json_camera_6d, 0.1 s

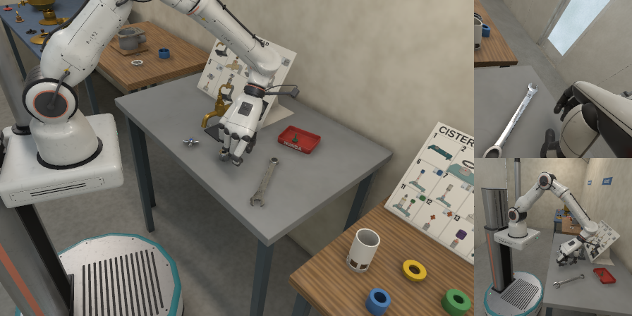R 20 0 1082, -9 77 64, -43 55 -72, 24, tips 24 35 155, 24 99 156, 9 62 105, -14 57 94, -30 55 84. Base. Camera 1570, 4 -78 -62
{"arm": {"position": [0.020, 0.000, 1.082], "rotation": [0.900, 0.332, -0.280, -0.426, 0.548, -0.720], "gripper": 0.024, "thumb": [0.024, 0.035, 0.155], "index": [0.024, 0.099, 0.156], "middle": [0.009, 0.062, 0.105], "ring": [-0.014, 0.057, 0.094], "little": [-0.030, 0.055, 0.084]}, "base": [0.000, 0.000, 0.000]}

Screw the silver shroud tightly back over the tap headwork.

{"arm": {"position": [0.009, -0.007, 1.087], "rotation": [0.983, 0.163, -0.087, -0.170, 0.609, -0.774], "gripper": 0.024, "thumb": [0.024, 0.035, 0.155], "index": [0.023, 0.099, 0.156], "middle": [0.009, 0.062, 0.105], "ring": [-0.014, 0.058, 0.093], "little": [-0.030, 0.056, 0.084]}, "base": [0.000, 0.000, 0.000]}
